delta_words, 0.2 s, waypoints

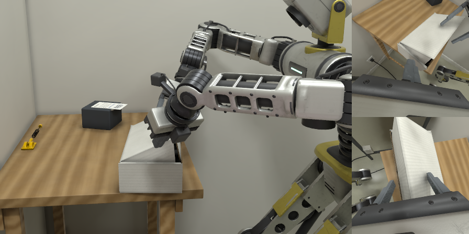R -7 365 1116, -28 82 -51, -94 -33 -1, 85. L -36 328 886, -36 72 59, 85 0 52, 0. Base. Camera 485, 0 29 96, 100 -1 0

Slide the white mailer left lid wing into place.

R right 10 down 4 tipaway 1 tipright 6 open 10 L right 1 down 1 tipaway 0 open 1 B500500500
